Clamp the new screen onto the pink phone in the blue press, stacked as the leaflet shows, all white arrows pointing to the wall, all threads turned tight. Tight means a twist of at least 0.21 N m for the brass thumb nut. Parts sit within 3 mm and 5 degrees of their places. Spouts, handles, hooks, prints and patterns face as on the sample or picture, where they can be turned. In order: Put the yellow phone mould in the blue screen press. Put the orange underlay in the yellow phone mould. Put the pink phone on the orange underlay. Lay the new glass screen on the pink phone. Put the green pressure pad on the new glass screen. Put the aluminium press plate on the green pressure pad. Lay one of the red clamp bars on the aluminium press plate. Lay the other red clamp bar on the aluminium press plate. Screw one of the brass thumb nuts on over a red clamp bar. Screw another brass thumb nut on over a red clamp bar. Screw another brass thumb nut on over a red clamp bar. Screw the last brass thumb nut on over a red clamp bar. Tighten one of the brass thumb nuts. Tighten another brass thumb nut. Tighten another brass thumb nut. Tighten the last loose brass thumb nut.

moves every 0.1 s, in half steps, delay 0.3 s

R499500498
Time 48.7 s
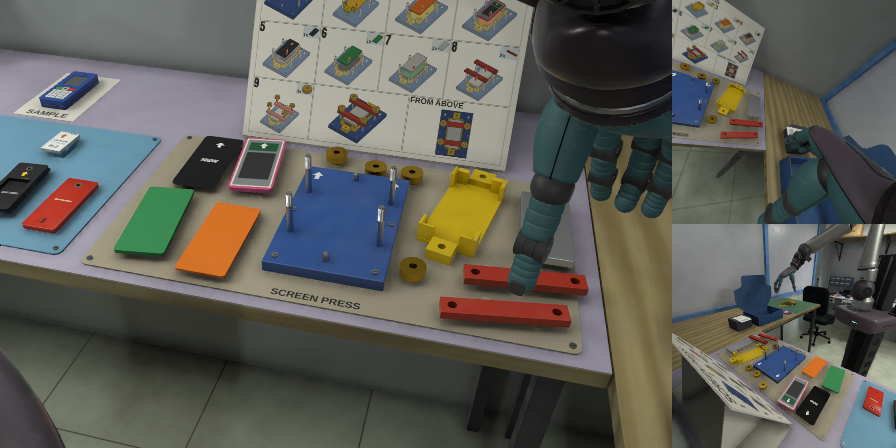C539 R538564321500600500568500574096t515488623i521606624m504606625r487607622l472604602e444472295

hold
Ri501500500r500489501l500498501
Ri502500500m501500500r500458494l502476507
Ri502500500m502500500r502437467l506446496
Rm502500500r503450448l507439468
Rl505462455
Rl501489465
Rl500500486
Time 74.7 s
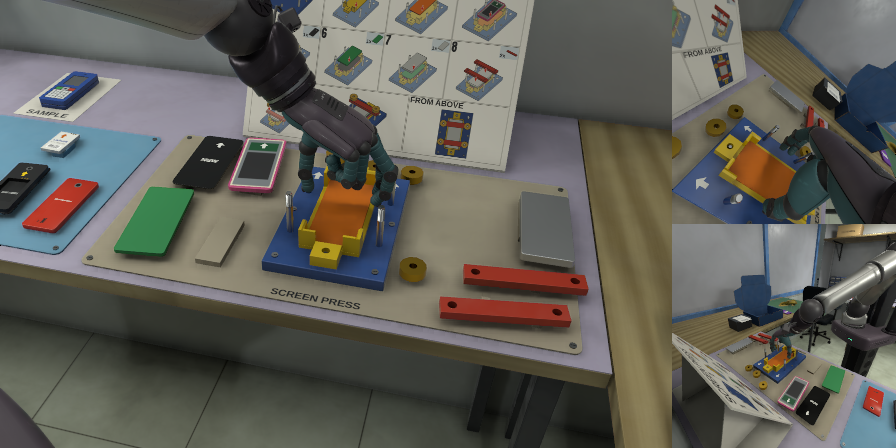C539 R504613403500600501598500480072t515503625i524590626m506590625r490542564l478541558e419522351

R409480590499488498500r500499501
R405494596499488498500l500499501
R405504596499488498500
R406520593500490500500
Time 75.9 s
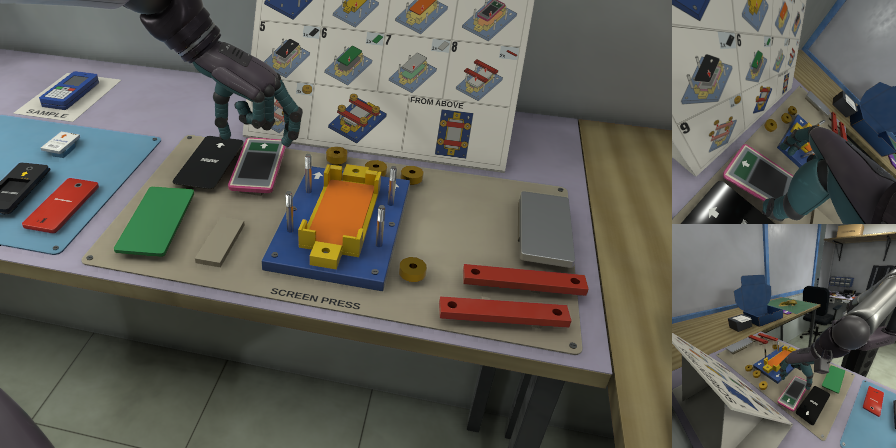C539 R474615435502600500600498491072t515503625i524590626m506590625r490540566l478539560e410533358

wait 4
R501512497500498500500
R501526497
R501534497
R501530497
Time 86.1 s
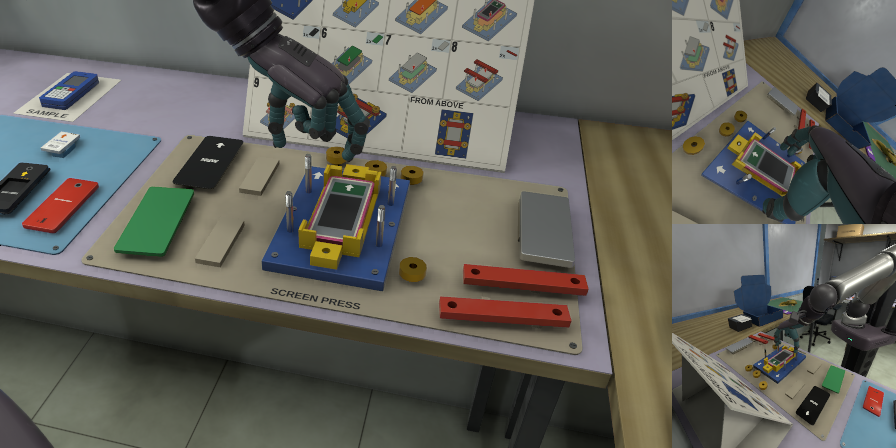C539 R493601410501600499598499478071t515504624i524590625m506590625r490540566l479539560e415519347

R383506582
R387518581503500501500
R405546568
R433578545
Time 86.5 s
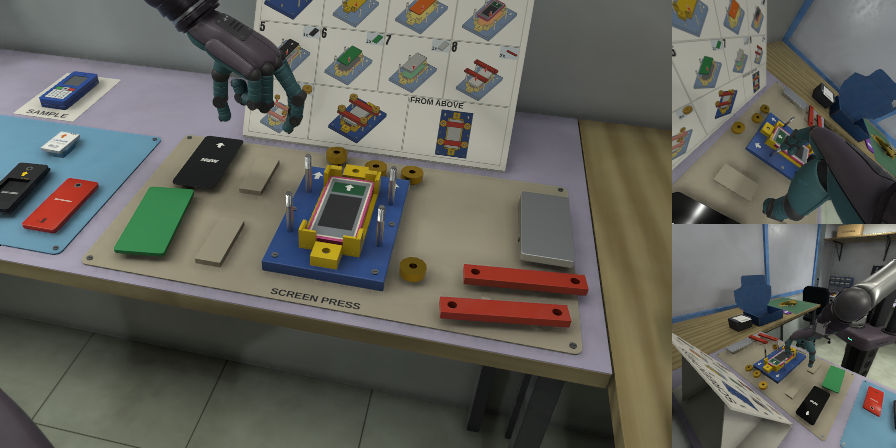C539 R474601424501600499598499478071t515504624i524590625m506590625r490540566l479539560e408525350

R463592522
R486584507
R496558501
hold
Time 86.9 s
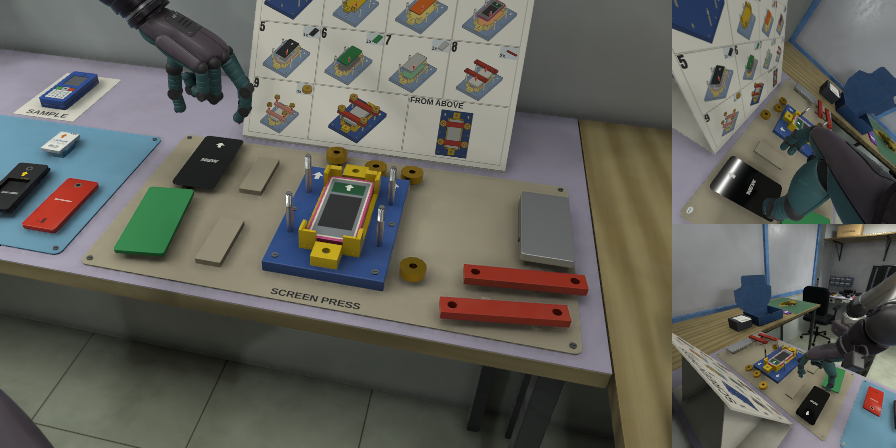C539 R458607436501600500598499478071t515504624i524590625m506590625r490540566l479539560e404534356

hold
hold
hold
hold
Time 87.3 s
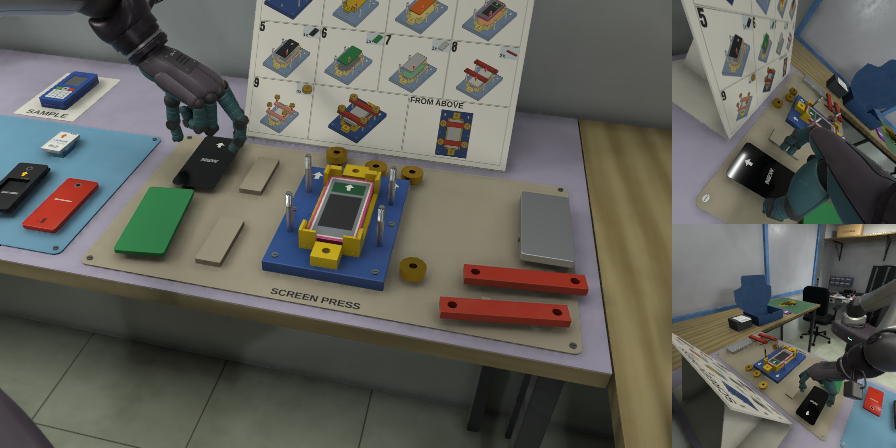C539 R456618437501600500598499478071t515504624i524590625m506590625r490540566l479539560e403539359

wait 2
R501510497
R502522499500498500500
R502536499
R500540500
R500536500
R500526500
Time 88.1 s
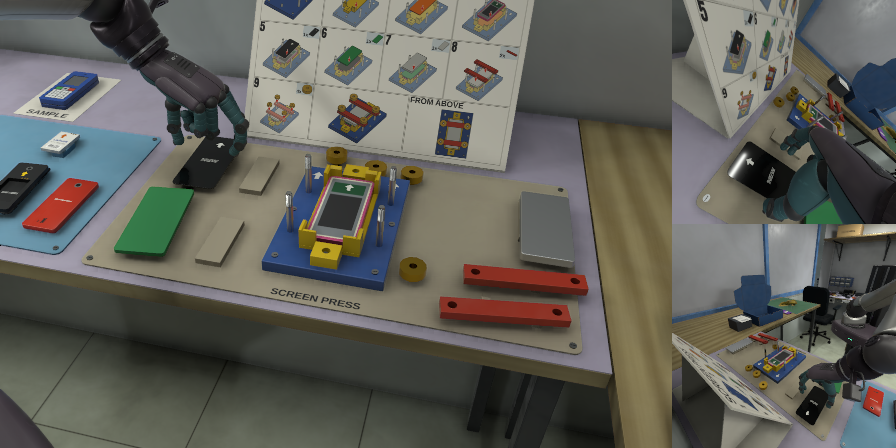C539 R456620437501600500598499479071t515504624i524590625m506590625r490540566l479539560e403540360

R501514497
hold
hold
Rt500506500i500494500m500494500
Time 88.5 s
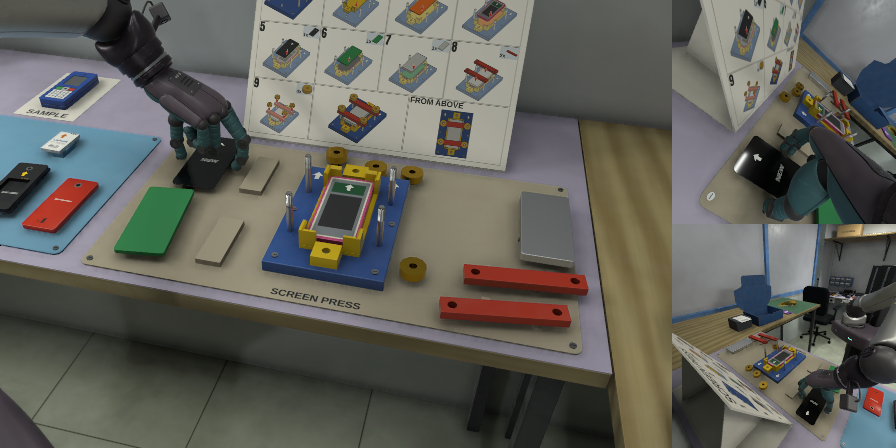C539 R456626438501600500598499479071t515504624i524590625m506590625r490540566l479539560e403543361

Rt500503500i500499500m500499500
Rt500506500i500498500m500497500r500501498l500500498
Rt500506500i500498500m500497500r500500497l500500497
Rr500500497
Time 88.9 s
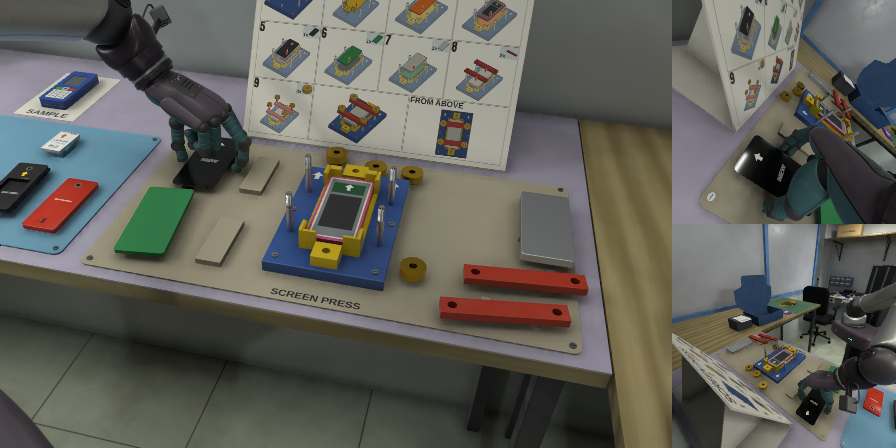C539 R457627438501600500598499479067t516505624i524587625m507588625r490540566l479539560e403543362

R501496497t500506500m500497500r500500497l500500498
R501488497t500506500i500498500m500497500l500501498
R501476497i500497500m500497500r500501498
R501464496i500496500m500497500l500501498
R499460496m500497500r500501499
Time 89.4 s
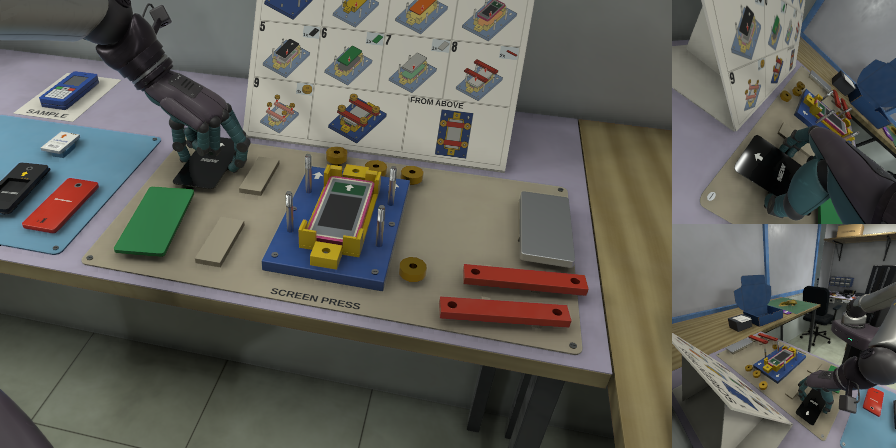C539 R456627438501600500598499479061t516509624i524585625m507585625r490540562l479539557e403543362

R499464496t500505500
R499474498
hold
hold
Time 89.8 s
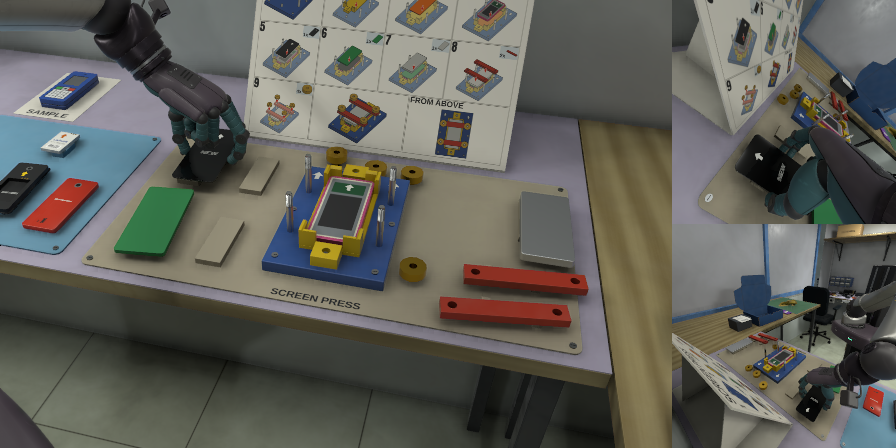C539 R457622438501600500598499479059t516510624i524584625m507584625r490541560l478540554e403541360

hold
hold
hold
hold
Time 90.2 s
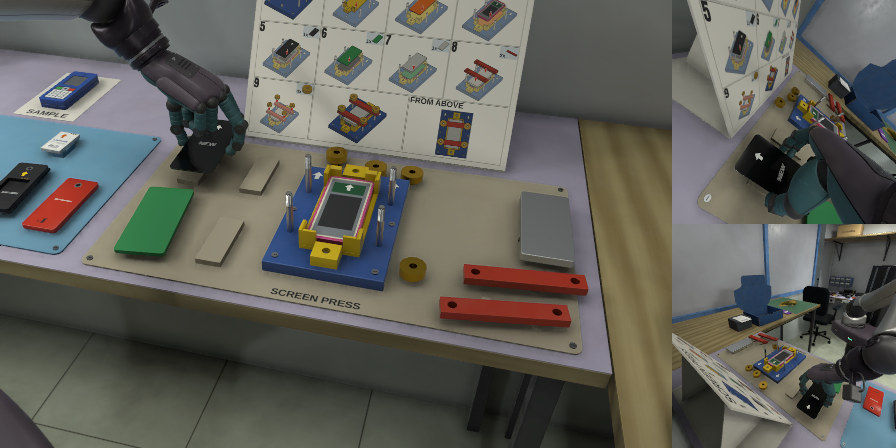C539 R457619438501600500598499479059t515510624i524584625m507584625r490541560l478540554e403540360

R501480497
R502458495
R515426488
R530410477
R562424454497500499500
R589450434
R611476420496502499500e523458475
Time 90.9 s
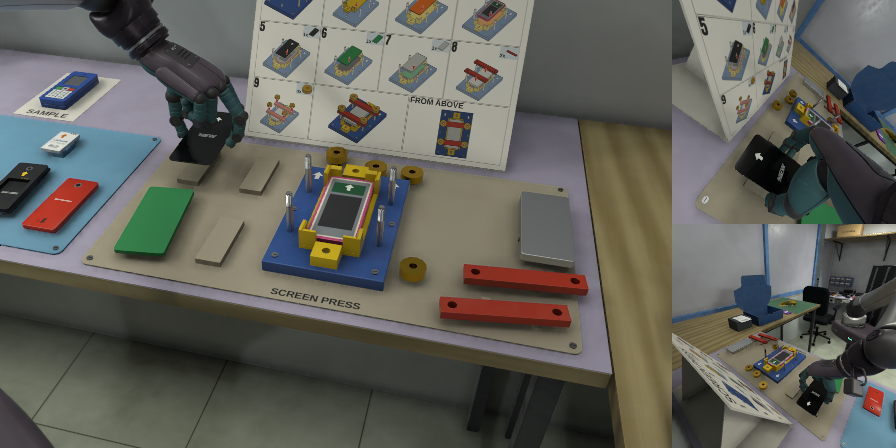C539 R457614437501600500598499479059t515510624i524584625m507584625r490541560l478540554e404537358

R619490412
R621496412496502501500
R619498412
R619500412497502499500
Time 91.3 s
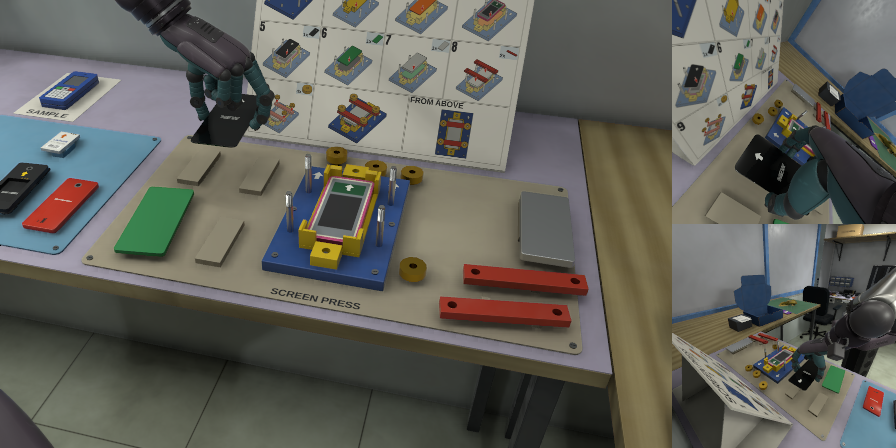C539 R469605429501600499598499479059t515510624i524584625m507584625r490541560l478540554e408529353

R618506413497502499500
R604526422
R584548438
R552556460
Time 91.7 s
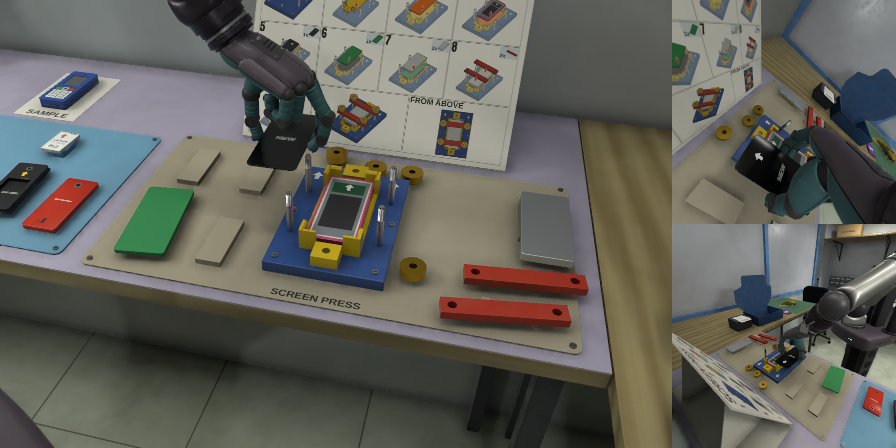C539 R489604415500600497598499478059t515510624i524584625m507584625r490541560l478540554e413523350

R525552480
R507536491
R501522496
hold
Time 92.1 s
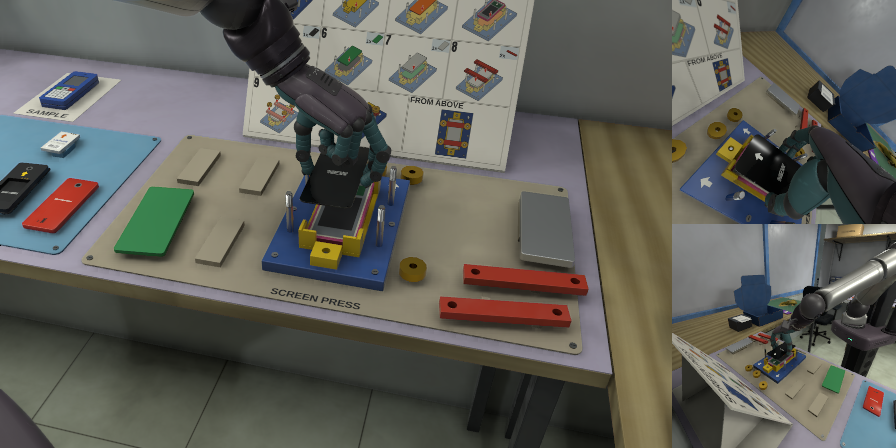C539 R504611404500600496598499478059t515510624i524584625m507584625r490541560l478540554e419522352

hold
hold
hold
hold
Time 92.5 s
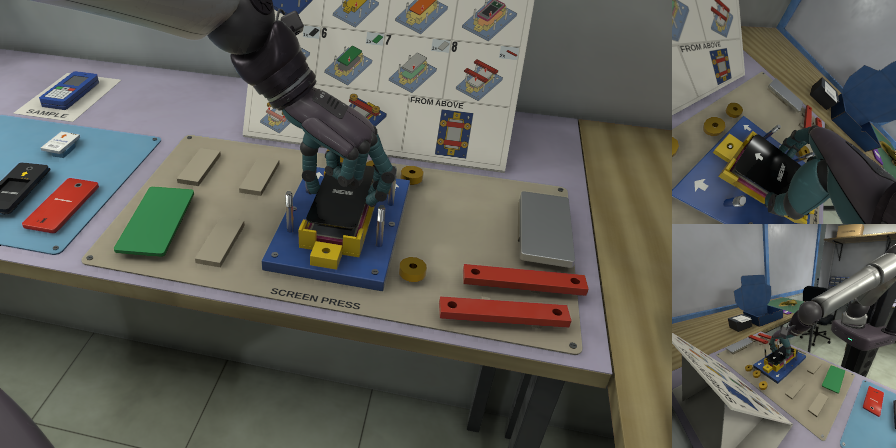C539 R504615404501600496598499478059t515510624i524584625m507584625r490541560l478540554e420524353

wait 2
R499508498499500498500
R499518498499498496500
R499526498
R499524496
R501516497
hold
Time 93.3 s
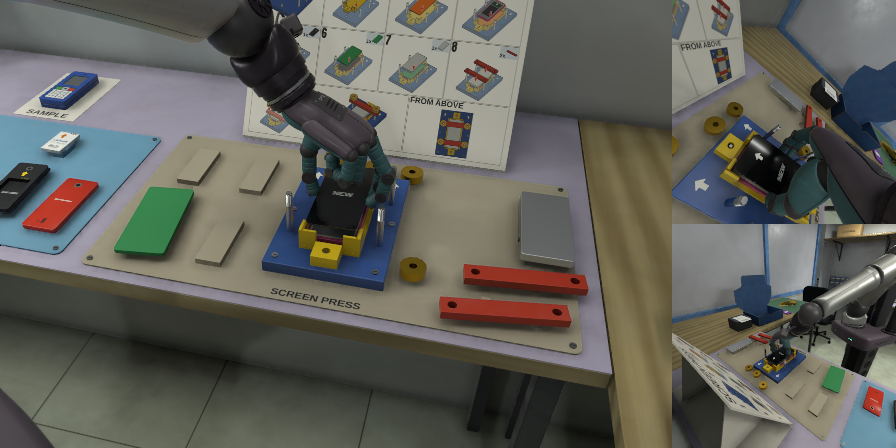C539 R504617404501600496598498478059t515510624i524584625m507584625r490541560l478540554e419525354

hold
hold
hold
hold
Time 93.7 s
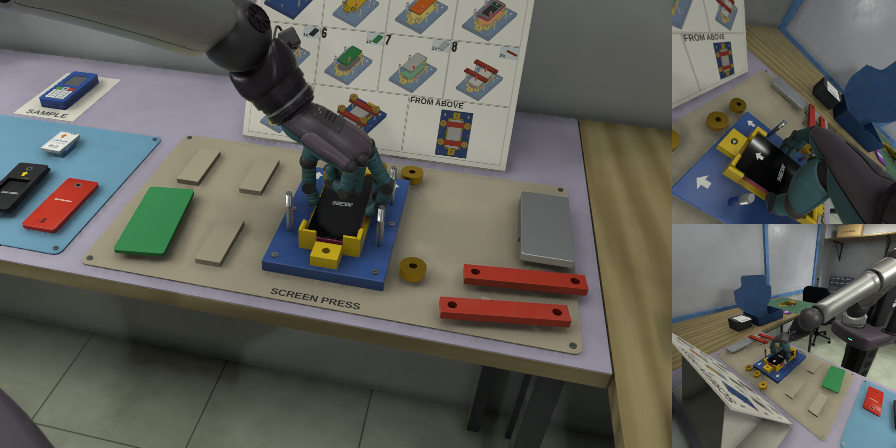C539 R504620404502600495598497479059t515510624i524584625m507584625r490541560l478540554e419527356

hold
Rt501503500i500499500m500499500
Rt500501500i500500501m500500501
Rt500498500i500502500m500502500
Rt500496500i500504500m500504500
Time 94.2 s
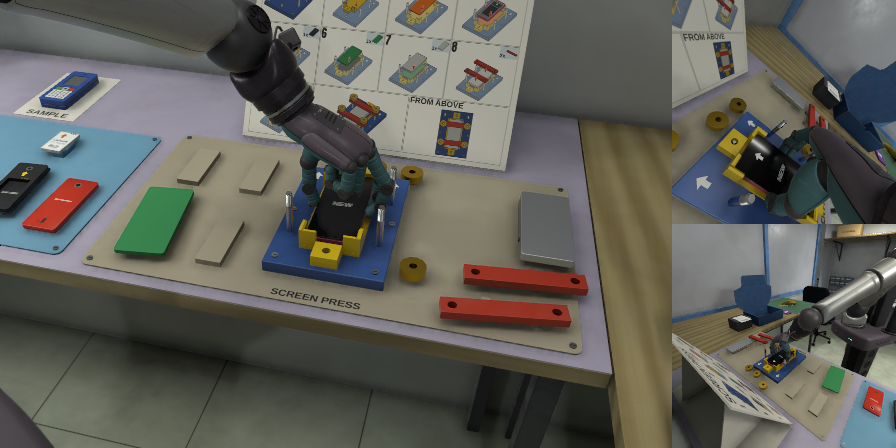C539 R505620404502600495598497479059t515510624i524584625m507584625r490541560l478540554e419527356

Rt500494500i500505499m500505499r500500502l500500501
R499498496l501499502
Rm500502500l501499504
Rt500499500r500500502l500499504
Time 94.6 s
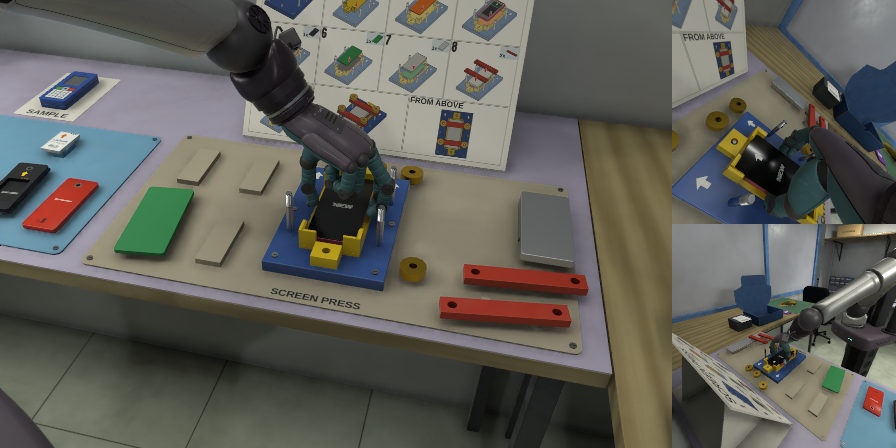C539 R505620404502600495598497479065t515507624i524587626m507587625r490541560l478540554e419527356

R499488498l500500502
R501472497r500500502l500500502
R499442498r500500502
R495412498
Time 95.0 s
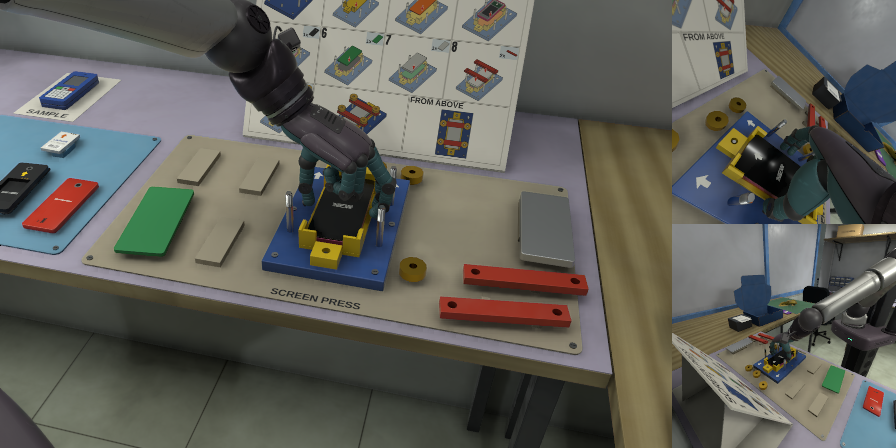C539 R504620404502600495598497479072t515503624i524590625m507590625r490541563l479539558e419527356

R471400497t500499500i500502500m500502500r500499501
R435410496503498501500r500499501
R398438494503496501500
R372466493503492501500
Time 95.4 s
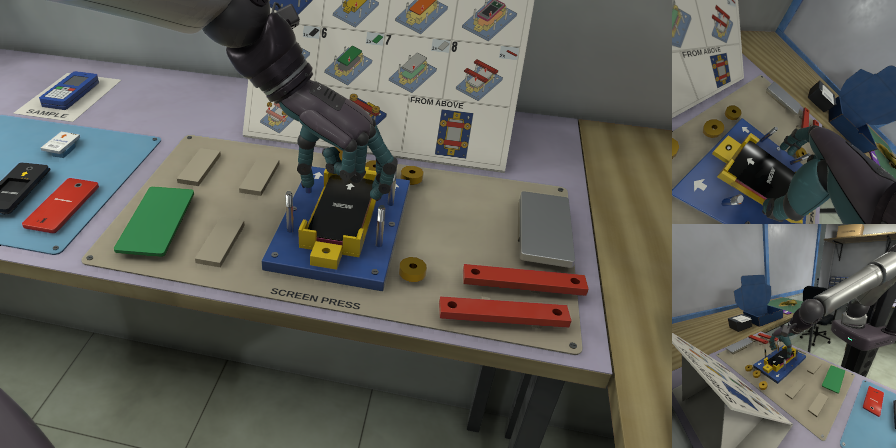C539 R504611404502600495598497479072t515503624i524590625m507590625r490541565l479539560e418524353

R361486492502492499500
R357496492503490501500
R357498492503490501500
R358498489503490501500
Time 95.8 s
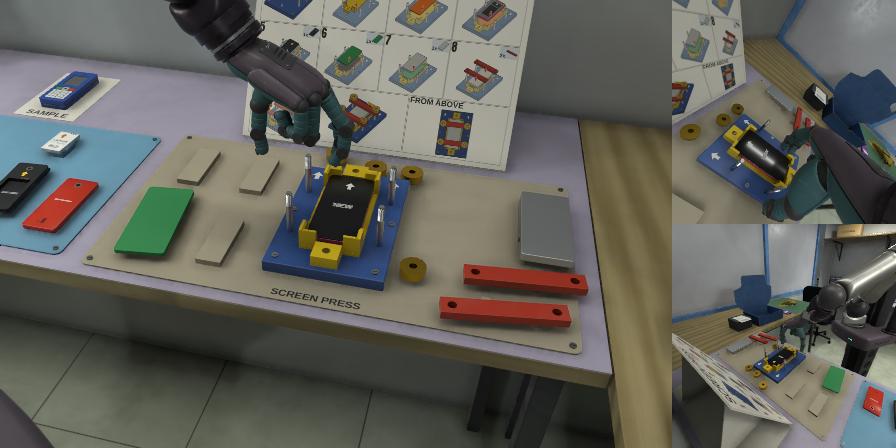C539 R488601403502600497598497481074t515502624i524592625m507592625r490540566l479539560e412517342

R359506491503492501500
R361518491503492501500
R383544493
R418574496
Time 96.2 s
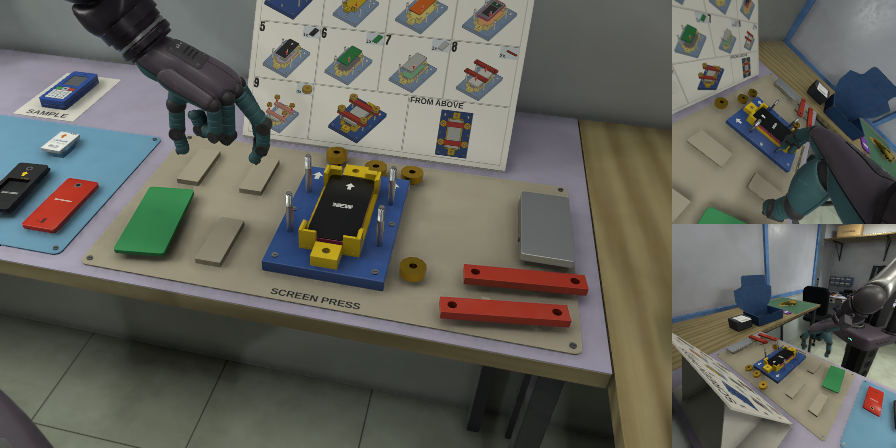C539 R465601403502600499599498487074t515502624i524592625m507592625r490540566l479539560e402513332

R456588497
R480580499
R495556498
R499530496
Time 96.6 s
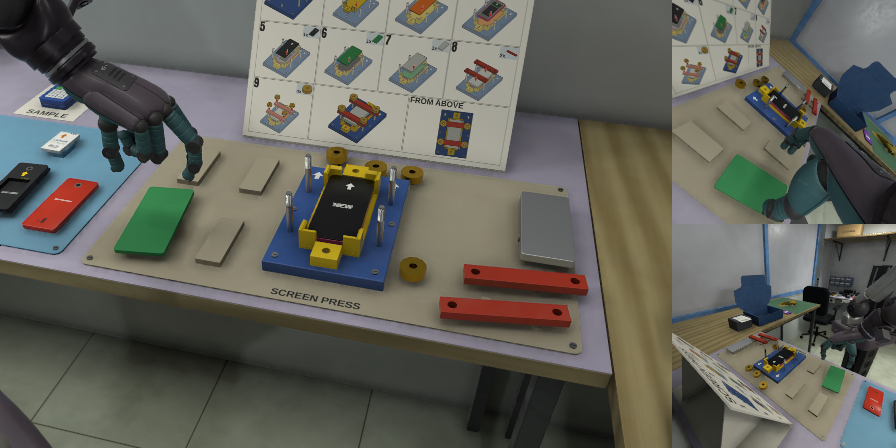C539 R447608402502600500599498489074t515502624i524592625m507592625r490540566l479539560e395515327

hold
R501502497
hold
hold
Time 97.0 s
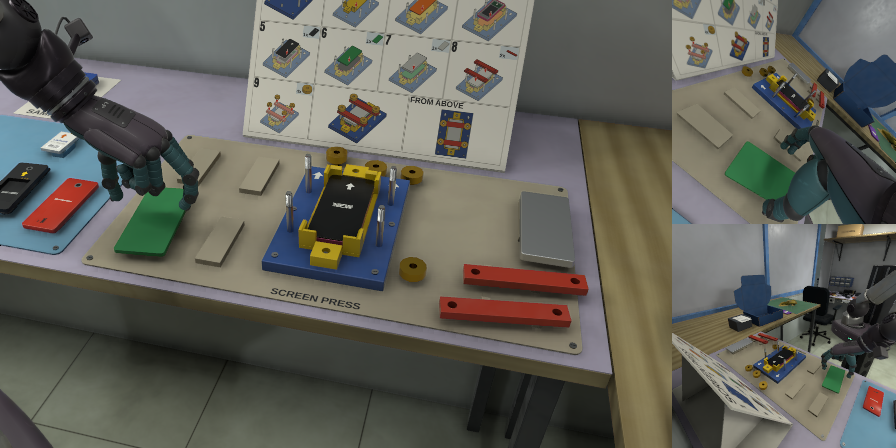C539 R445618402502600500599498490074t515502624i524592625m507592625r490540566l479539560e392519331

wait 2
R501510497500498500500
R501522497
R501534497
R499538498503498501500
R499536498
R499528498
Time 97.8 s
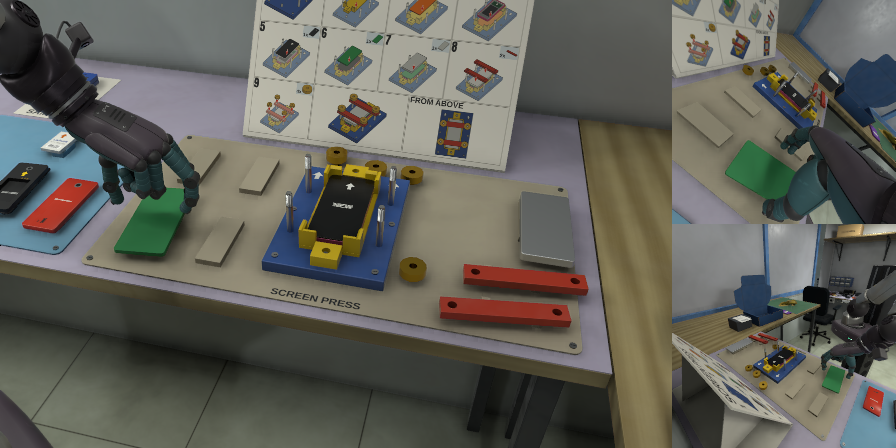C539 R445619402502600499599498490074t515502624i524592625m507592625r490540566l479539560e391520331

R501516497500500500500
hold
hold
Rt500506500i500493500m500494500
